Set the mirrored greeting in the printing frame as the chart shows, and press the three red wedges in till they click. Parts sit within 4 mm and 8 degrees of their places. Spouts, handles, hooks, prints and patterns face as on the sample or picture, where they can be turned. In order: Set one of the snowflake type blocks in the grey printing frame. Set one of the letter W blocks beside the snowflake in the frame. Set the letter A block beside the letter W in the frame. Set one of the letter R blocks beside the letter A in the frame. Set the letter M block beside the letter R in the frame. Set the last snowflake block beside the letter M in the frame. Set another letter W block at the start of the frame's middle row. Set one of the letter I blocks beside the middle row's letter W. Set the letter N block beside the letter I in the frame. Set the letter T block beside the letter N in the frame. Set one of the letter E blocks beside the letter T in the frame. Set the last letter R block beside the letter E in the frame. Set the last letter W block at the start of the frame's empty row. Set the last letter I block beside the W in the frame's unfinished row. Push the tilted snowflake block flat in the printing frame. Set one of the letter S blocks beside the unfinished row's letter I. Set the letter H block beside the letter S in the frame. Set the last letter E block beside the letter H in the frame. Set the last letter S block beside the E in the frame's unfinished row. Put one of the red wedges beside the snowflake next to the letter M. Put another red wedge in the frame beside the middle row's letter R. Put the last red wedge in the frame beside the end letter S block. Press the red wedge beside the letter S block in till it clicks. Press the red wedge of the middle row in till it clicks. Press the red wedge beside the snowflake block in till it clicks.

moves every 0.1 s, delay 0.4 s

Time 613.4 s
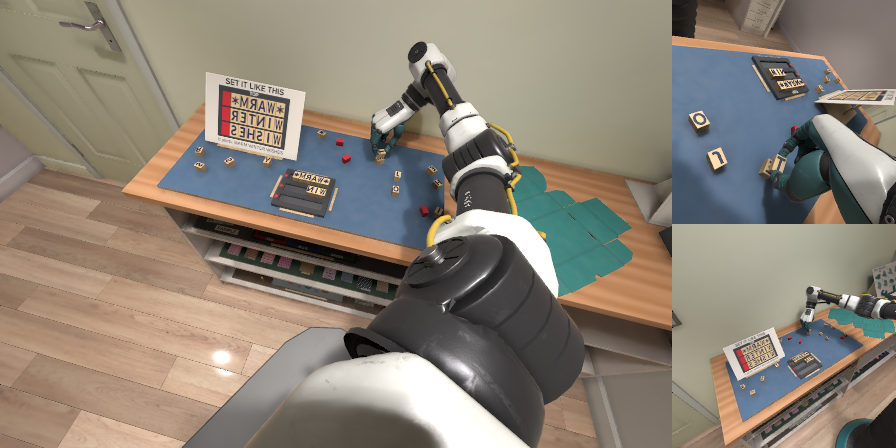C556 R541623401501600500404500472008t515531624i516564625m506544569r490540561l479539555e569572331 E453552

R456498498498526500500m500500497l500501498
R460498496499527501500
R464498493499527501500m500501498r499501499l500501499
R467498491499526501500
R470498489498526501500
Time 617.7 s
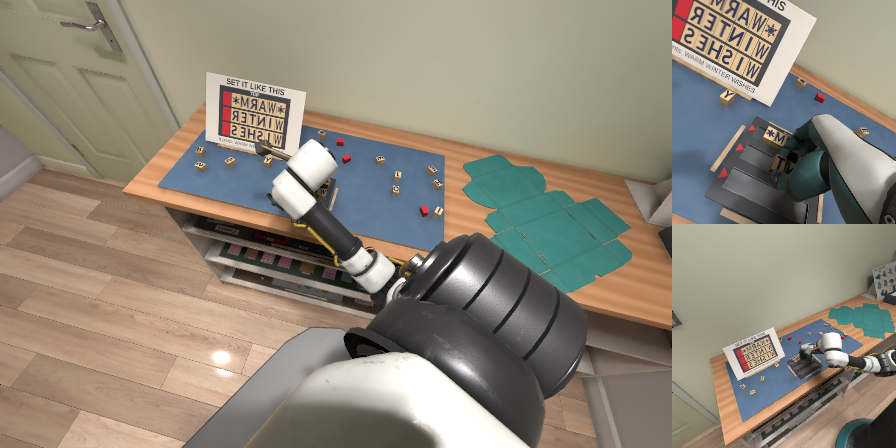C556 R489629368479598505524500597008t516532624i516565625m507545563r490543556l478542551e541624292 E453552

R500499498t500507498i501492498
R500498497t500499500i500499500
Rt500498500i500502500
Rt500497500i500503500
hold
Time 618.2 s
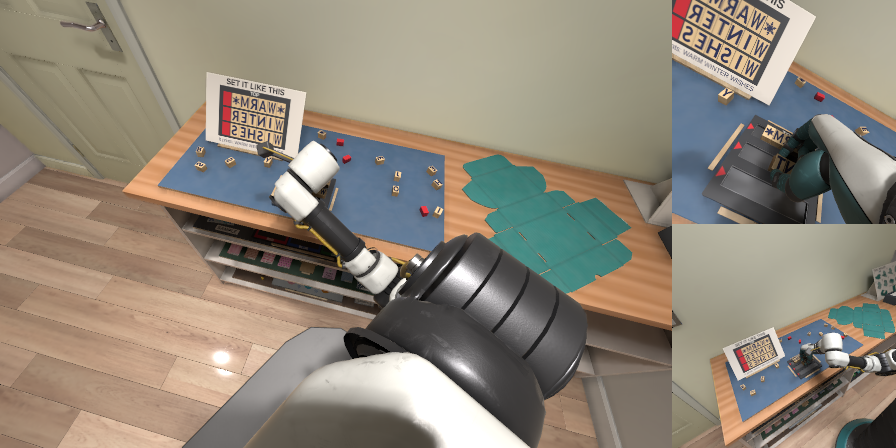C556 R490630367479598505524500597008t516532624i516565625m507545563r490543556l478542551e543624292 E453552

hold
Rt500499500
hold
Rt500498500i500501500
R500497499
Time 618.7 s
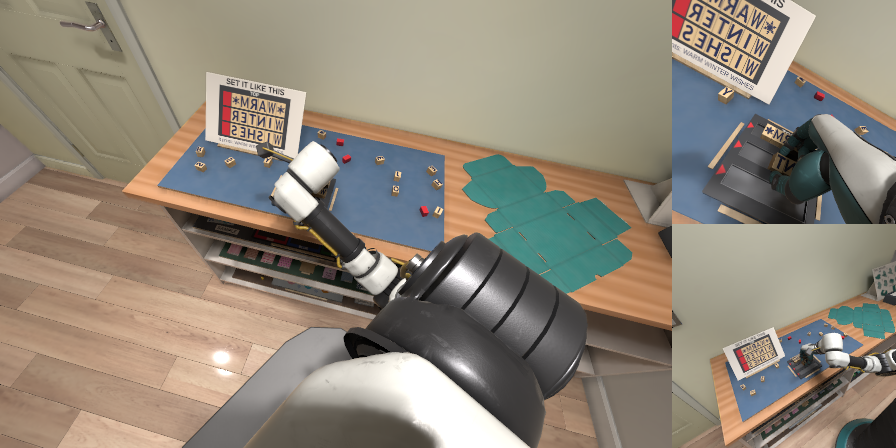C556 R490630367480598505524500597013t516529624i516569625m507545563r490543556l478542551e543624291 E453552

Rt500497500m500499502r500499502l500499501
Rt500497501m500499506r500498503l500499503
Rt499497501r500498507l501498506
Ri499501500m500500506r500500505l500499504
Rm500500506r500499503
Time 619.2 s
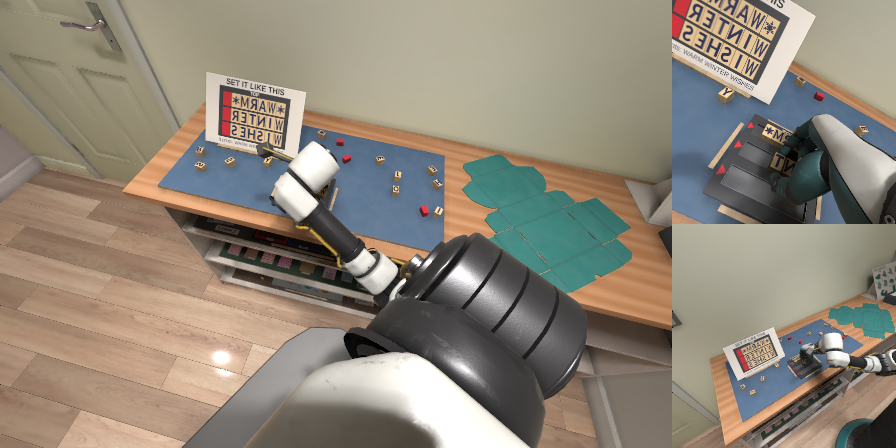C556 R490629367479598505524500597016t516527624i516569625m507545563r490543556l478542551e543624291 E453552

R499497499t500499500m500499504r500500502l500500502
R500492499m500499503r500500502
R499486500500498499500r500500502
R497480507500490499500r500500502l501500502
R493479516500480498500
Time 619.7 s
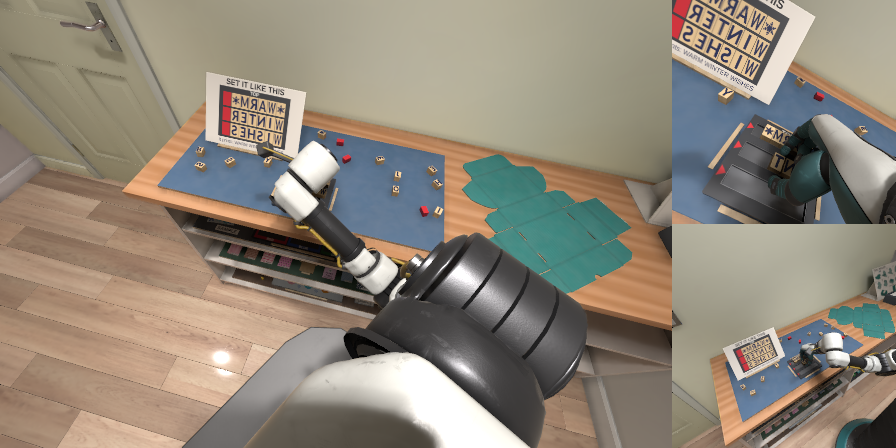C556 R490629367479598505524500597019t515524625i515570625m507544572r490541562l478540556e543624291 E453552

R492485525500471497500r500499501
R492492529500465496500r500499501l500499501
R495497530500462496500
R498498530501461497500
R504498527502462498500
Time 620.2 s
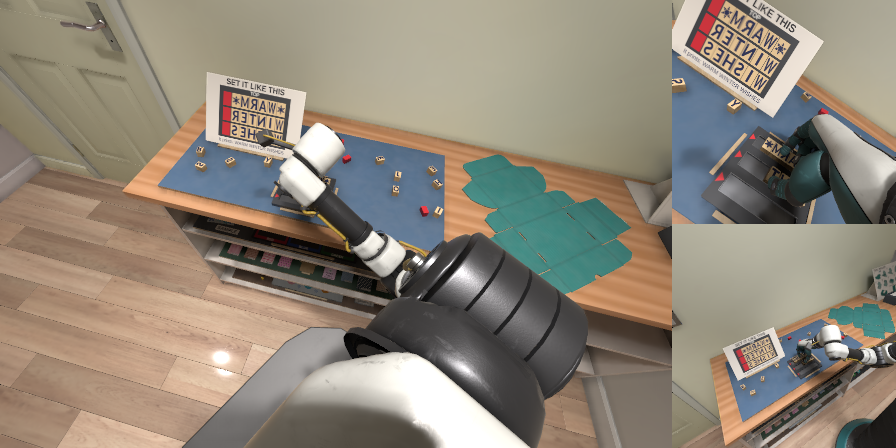C556 R488622371481598502506500600019t515523624i515571625m507543573r490541565l479540559e547619299 E453552

R508497525502464498500m500501501
R513498521502467498500
R516498518502469499500
R521498515503471499500
R524498513503473499500
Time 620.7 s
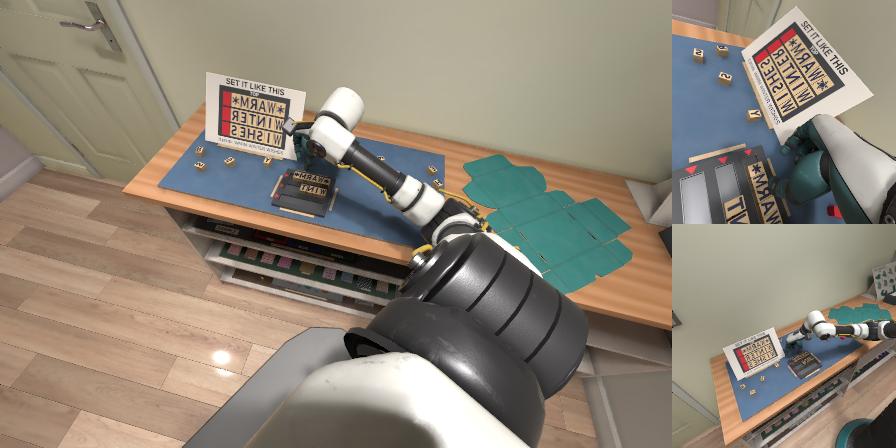C556 R488622386491599492441501581019t515523624i515571625m507543574r490540566l478539559e566596319 E453552

R527498511502475499500
R530498510502475499500
R534498508502475500500
R539497507503475500500
R543497505503475500500
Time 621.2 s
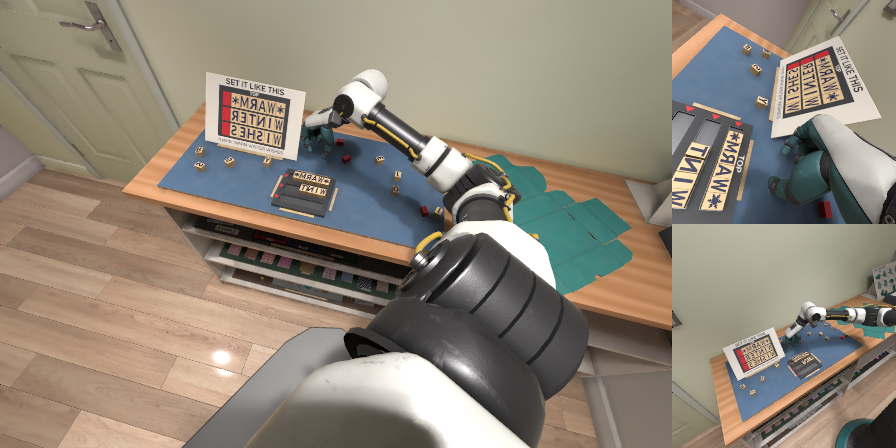C556 R499622395497600493410500543019t515523624i515571625m507544574r490540566l478539559e571582326 E453552

R547498504503475500500
R551499504502475500500
R552500503502477499500
R546503502502481500500
R539506500502485500500
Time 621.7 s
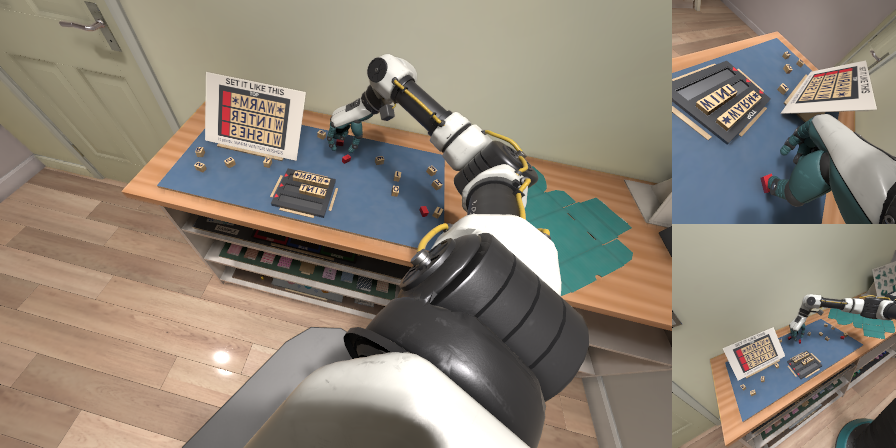C556 R519622399499600497400499502019t515523624i515571625m507544574r490540566l478539559e573574329 E453552

R529506499501490500500
R521504498501493499500
R511501498
hold
hold
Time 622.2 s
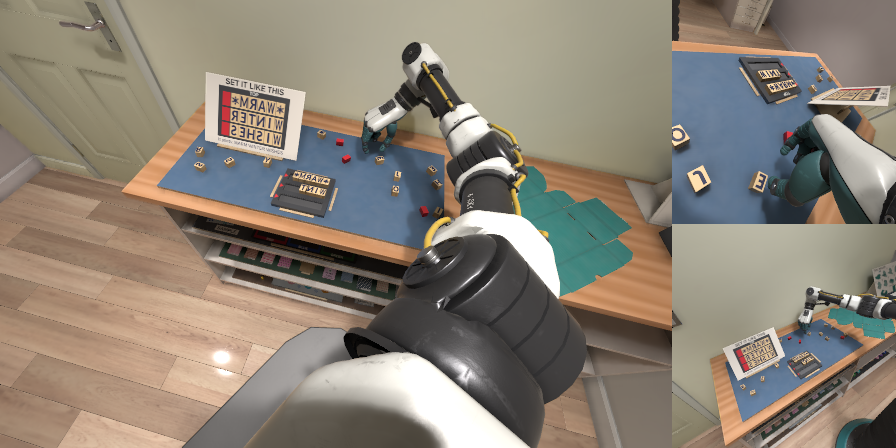C556 R540624401499600500404499473019t515523624i515571625m507544574r490540566l478539559e568573332 E453552

hold
hold
R500497497
R501497496
hold
hold
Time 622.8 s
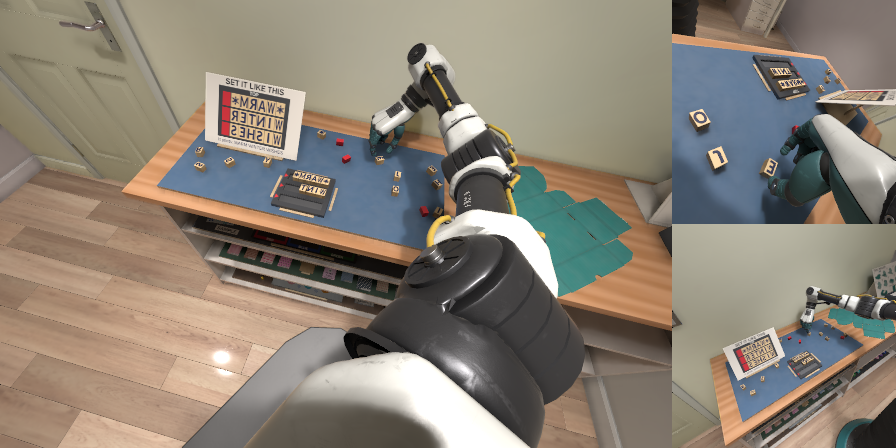C556 R543625401500600500405500470019t515523624i515571625m507544574r490540566l478539559e567573332 E453552

hold
R500505497
R500511497
R500513497
R500509497
R500504497
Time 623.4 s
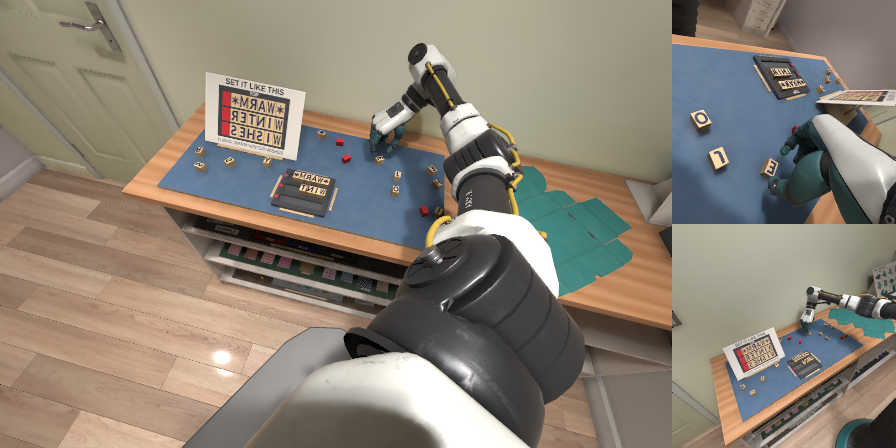C556 R543625401500600500405500470019t515523624i515571625m507544574r490540566l478539559e567573332 E453552

hold
hold
hold
R500498498t500505500i500495500
R500499498
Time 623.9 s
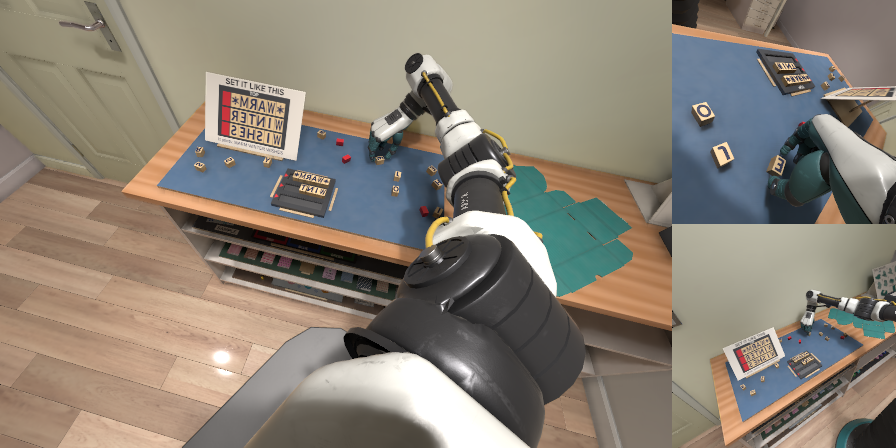C556 R543630400500600500405500470019t515523624i515571625m507544574r490540566l478539559e566575332 E453552

Rt500505500i500495500
Rt500505500i501495500
Rt500504500i501495500
Rt500504500i501494500
R499495497t500505498i500494498m500500499r500500499
R500492497t501512496i501488496m500500497r500500497l501501498
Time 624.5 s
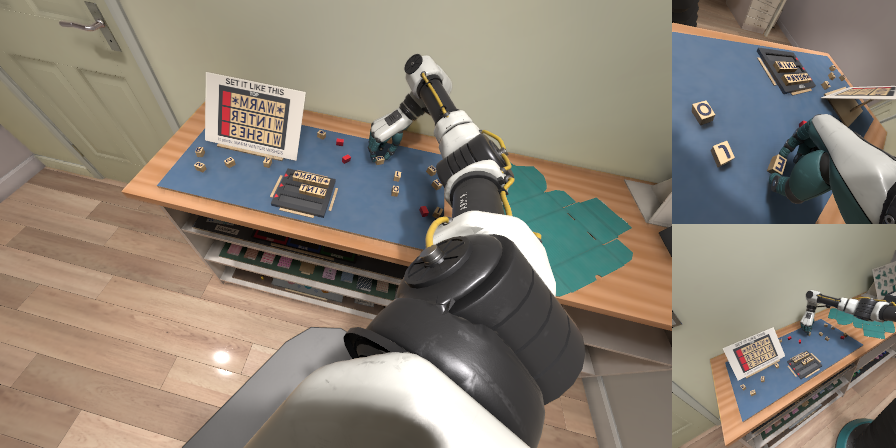C556 R544631401500600500405500470012t515528624i515566625m507544574r490540566l478539559e565575332 E453552

R500487497t501518494i502484494
R498482497500501499500m500500497r500500497l501501497
R485477498501505497500i503484495m500500497r500500497
R469476498502509496500t502517495m500500497r500500497l500500498
R454482497502516495500m500500497r500500497l500500498
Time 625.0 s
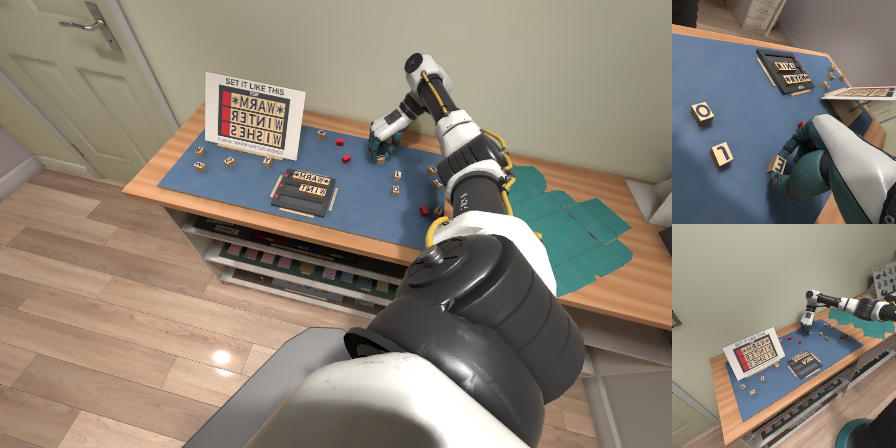C556 R543630400500600500405500470009t515529624i515563625m507544573r490540565l479539559e566575332 E453552

R446491497502522495500
R446496496501526496500i502483494m500500497r500500497l500501498
R448498496501527497500
R453498494500528497500m500500497r500501498l500501498
R457498492500529498500
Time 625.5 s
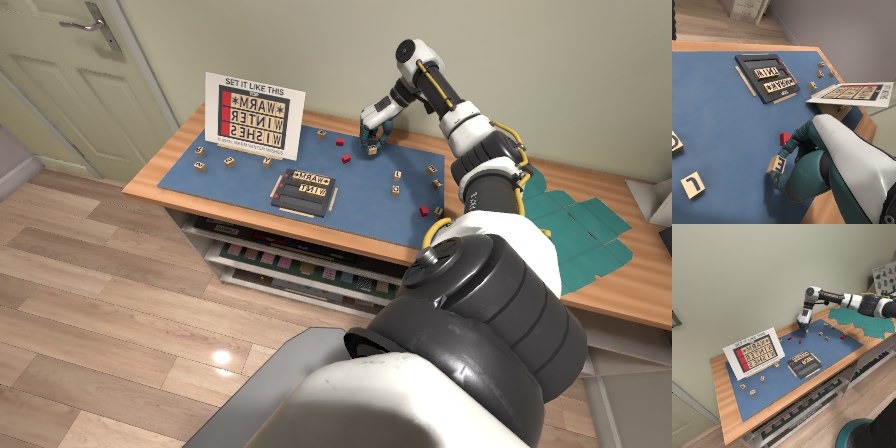C556 R530620401507600501401507485008t515530624i516563626m507544568r490540560l479540555e571573330 E453552

R460497489500531499500m500500497r499501499l500501498
R463497486500533500500
R467498483500535500500m500501498r500501499
R471499479501537500500
R474499475501539501500
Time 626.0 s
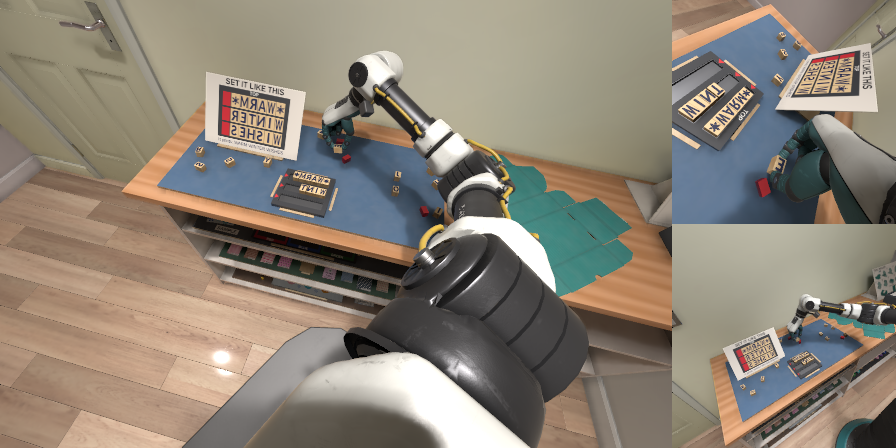C556 R509620399512599498404512527008t515530624i515563625m507544565r490541558l479541553e567582328 E453552

R478499471502541502500r499501499
R483499469503540502500
R487500468503540501500
R490502469503538501500
R492504469504535500500
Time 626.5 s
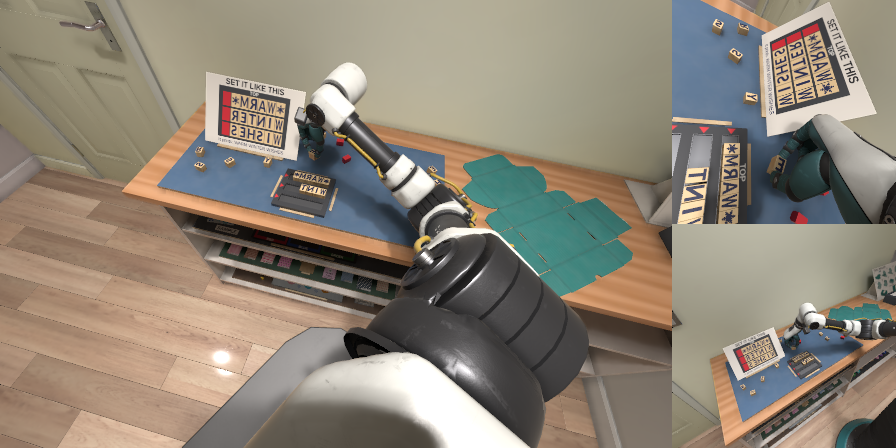C556 R491620389507599491442511580009t515530624i515563625m507545562r490542557l478542551e552603320 E453552

R495505473504529499500
R496504478504523499500
R498503484504517499500
R498502489503511499500
R499501494501506499500
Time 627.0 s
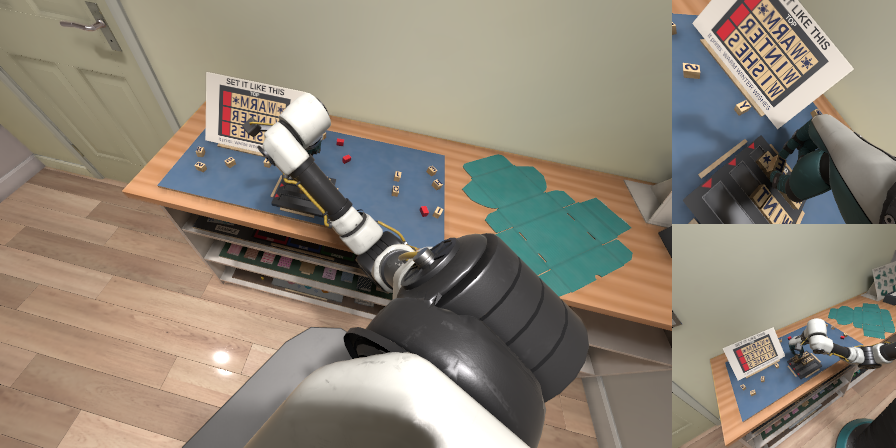C556 R485622374500600495502505600009t515530624i515563625m507545562r489542556l478542551e527620302 E453552

hold
hold
hold
hold
R500498498
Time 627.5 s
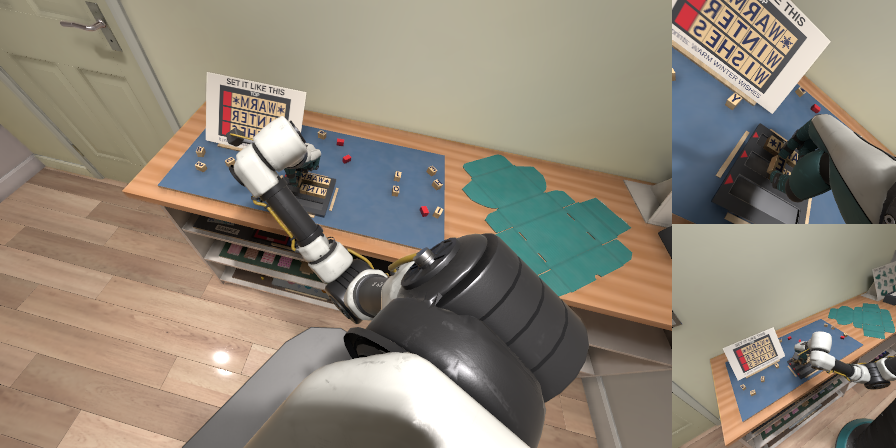C556 R484623369500600500523500597009t515530624i515563625m507545562r489542556l478542551e519622295 E453552

R500502498
R500508499
R501512499
R501510499501500500500
R500506499
R500504499
R501503498
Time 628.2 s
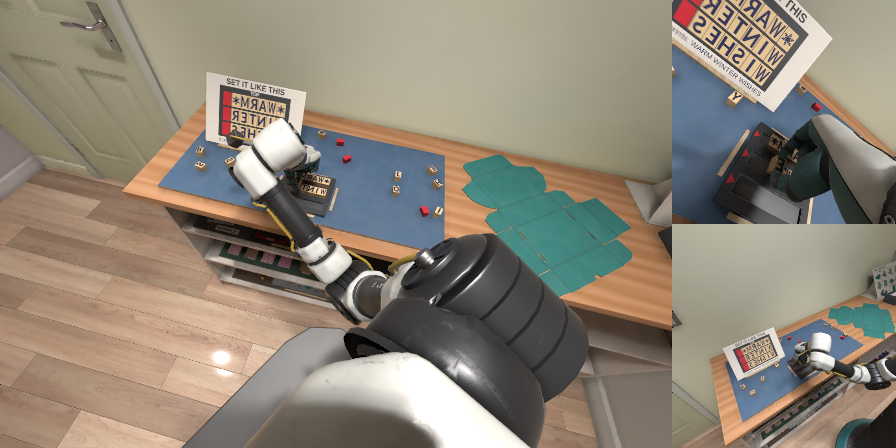C556 R484625369500600500524500597009t515530624i515563625m507545562r489542556l478542551e519623294 E453552

R503502498
R503501498
hold
hold
hold
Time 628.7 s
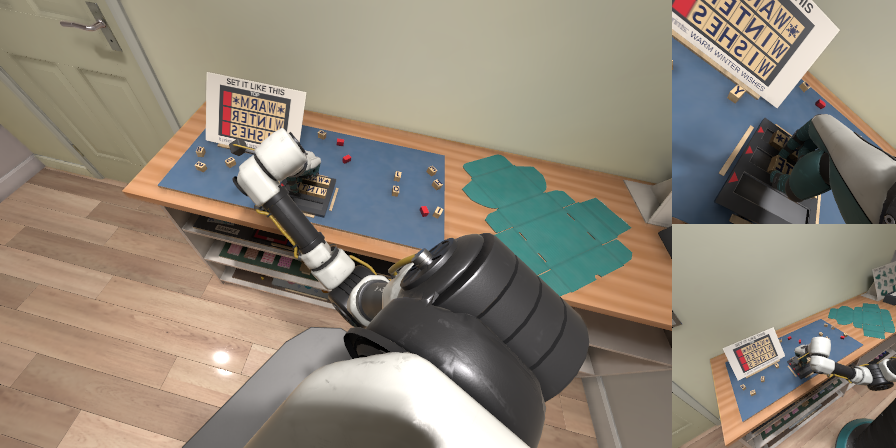C556 R485629369500600500524500597009t515530624i515563625m507545562r489542556l478542551e521624292 E453552

hold
hold
R500499499
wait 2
R500498498t502513496i502487496r500501500
R500497498t501504499i501496499r500501500
Rt500499500i500501500r500499500
Rt500497500i500503500r500499500
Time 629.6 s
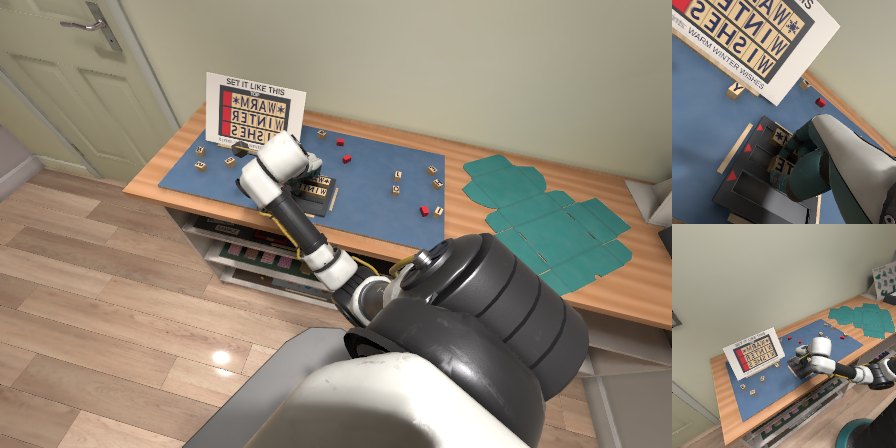C556 R486630369500600500524500597009t515530624i515563625m507545562r490543556l478542551e522624292 E453552

Rt500495500i500504500
hold
Rm500500501r500500501l500500501
Rt500499500i500502500m500499502l500499501
hold
R500498499t500498500i500505500m500499505r500499504l500500502
R500497499m499500506l501498505
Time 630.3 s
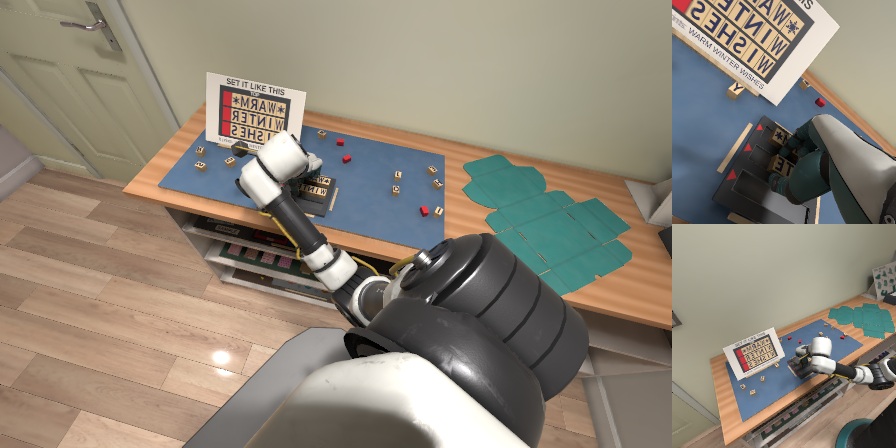C556 R486630369500600500524500597016t515525624i515567625m507545562r490542556l478542551e522624292 E453552

Ri499506500m499499507l501499504
Rm499500506r500500502l500500503
Ri499505500m500500502r500500502l500500502
Ri499505501m500500502r500500502
R500499499m500500502r500500502
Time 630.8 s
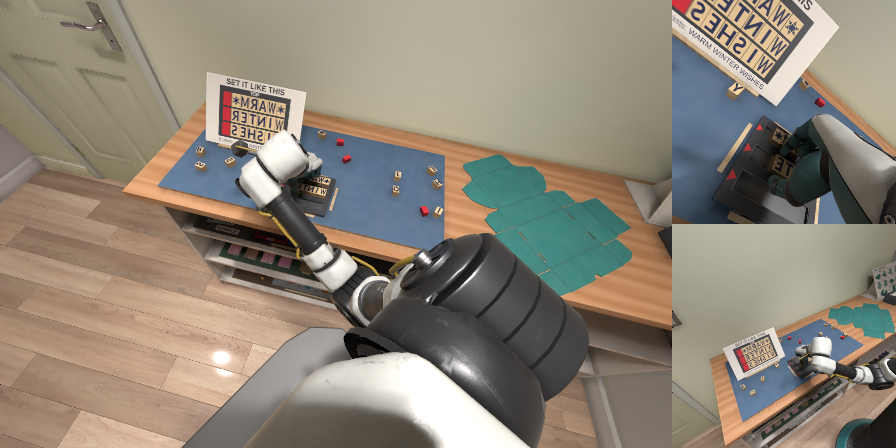C556 R486629369500600500524500597018t515523624i515569625m506544570r490541561l478540556e522624292 E453552

R500498499r500500502l501500501
R500493499r500500502l501500501
R498487500r500500502
R486481505500499501500i500501500l500499501
R471479511500498502500i501497500
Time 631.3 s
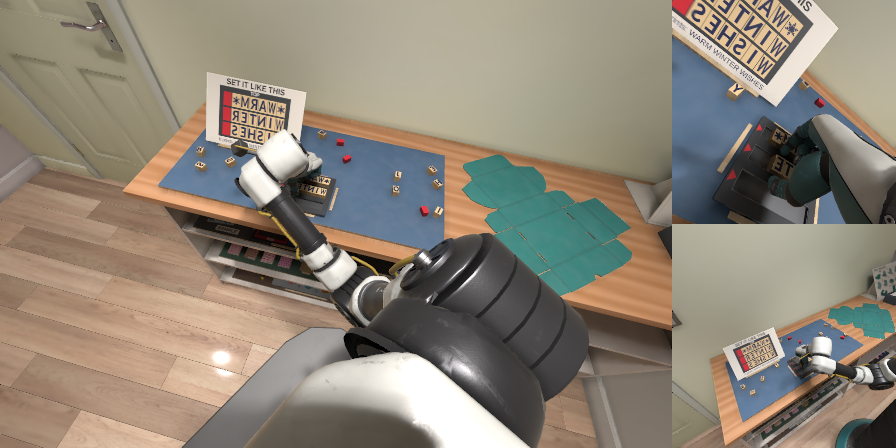C556 R485629369500600501524499597019t515523624i515571625m506543574r490541564l478540558e522624292 E453552

R455485518501496503500
R444493522501495505500i500497500
R439498525501495505500
R439498525501495506500
R438498526502495506500
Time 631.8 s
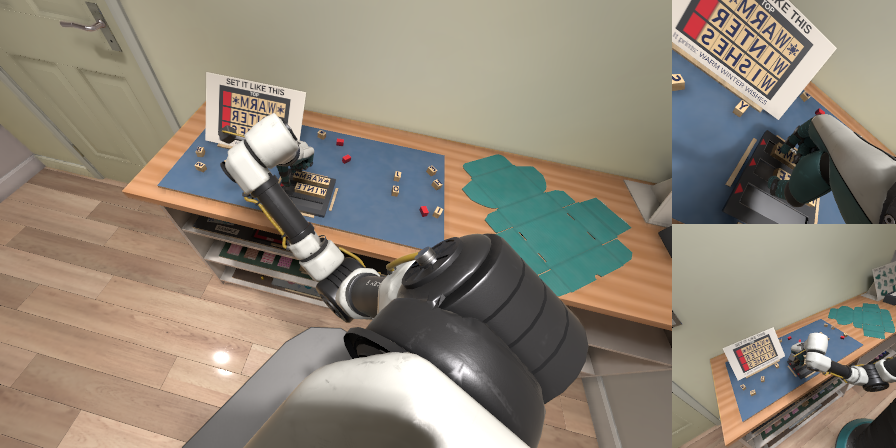C556 R475622373498600500521500598020t515523624i515572626m506543574r490541565l478539559e510620296 E453552

R439498525502495506500
R438498525502495506500
R439499525501495506500
R443501524501495506500
R451503521501496505500
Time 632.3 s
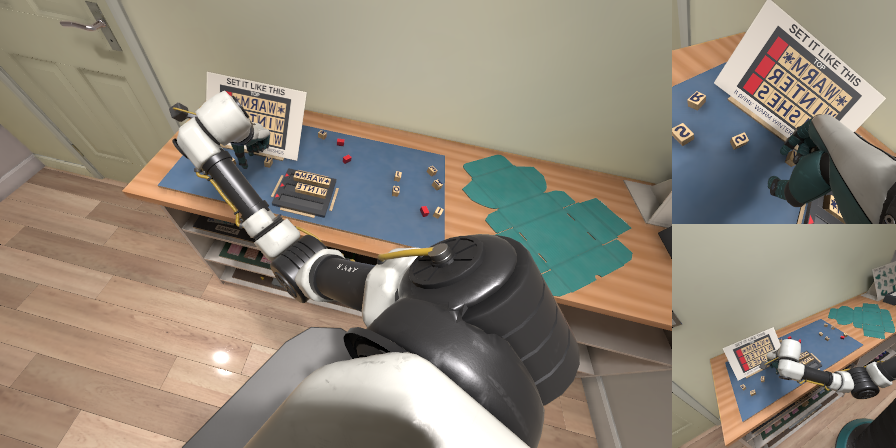C556 R448622385490599501514500599019t515523624i515571626m506543574r490541566l478539559e494611301 E453552

R461505516501497504500
R472505511501497503500
R482504507
R489502504501499502500
hold
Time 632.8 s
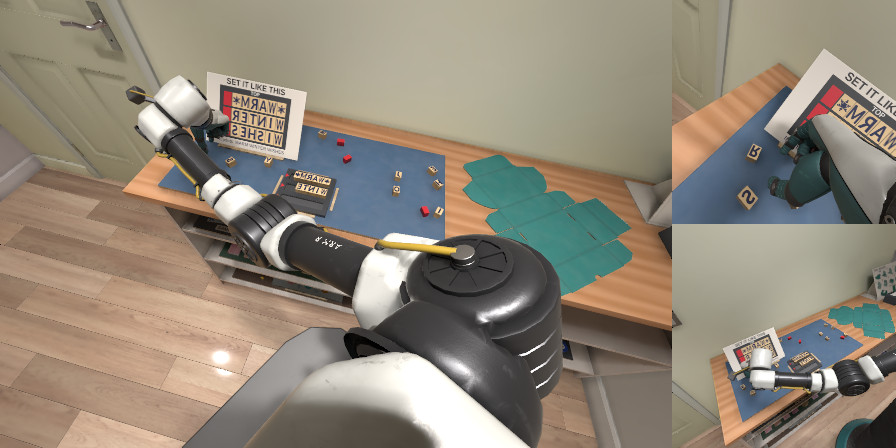C556 R419623398482598501505500600019t515523624i515571626m506543574r490541566l478539559e477588310 E453552

R499499499
hold
hold
hold
hold
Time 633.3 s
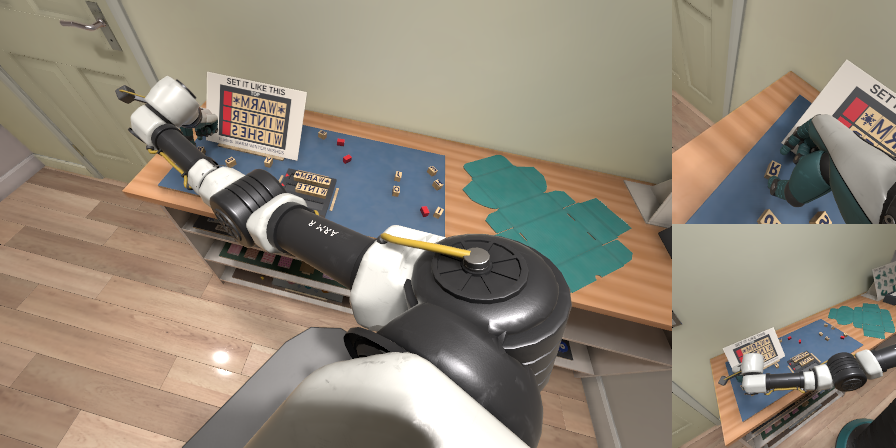C556 R413625400479598501503499600019t515523624i515571626m506543574r490541566l478539559e474581312 E453552

hold
hold
R502505498500499500500
R502511498500498500500
R502513498499498500500
R501509498
R501504498
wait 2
R500499498t500504500i500493499
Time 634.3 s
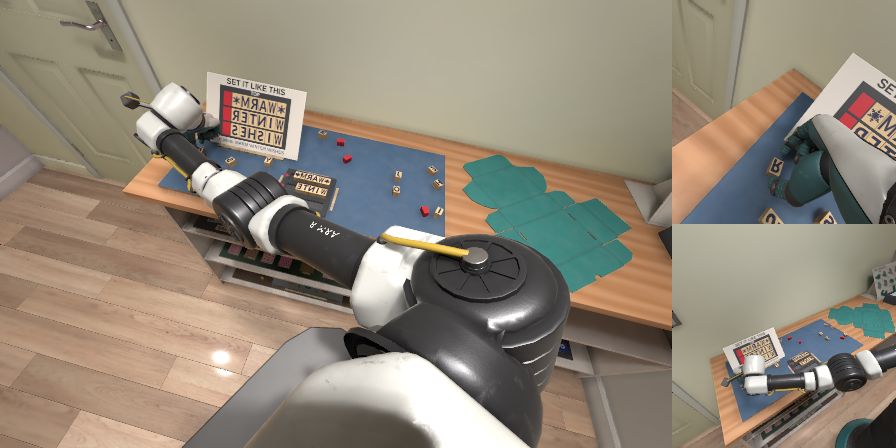C556 R414629400479598500501500600019t515523624i515571626m506543574r490541566l478539559e474582312 E453552

hold
Rt500504500i500494500
Rt500504500i500496500
Ri500496500
Rt499504500i500495500
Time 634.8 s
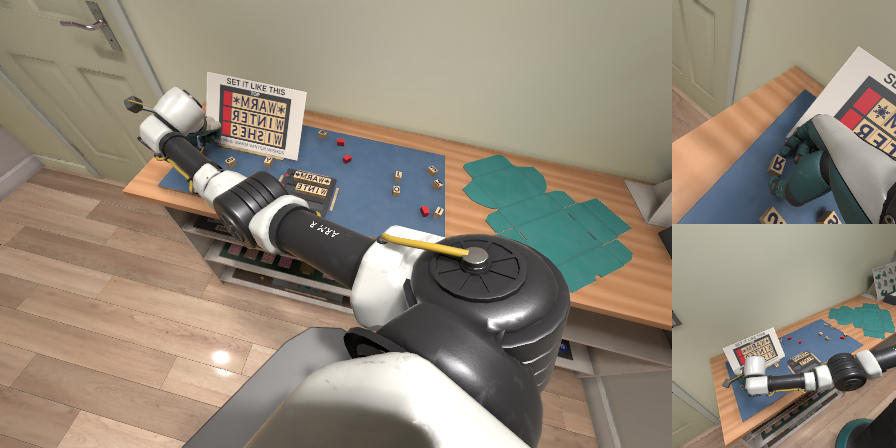C556 R414631400479598500501500600016t515525624i515568625m506543574r490541566l478539559e475583312 E453552

R501496498t500503499i501496499
R501493498t501509498i502490497m500500498r500500498l501501498
R501487499t502515495i503484494m500500497r500500497
R502482498501501500500t502517495l501501497
R511477493501509500500t502518495i502484495m500500497r500500497
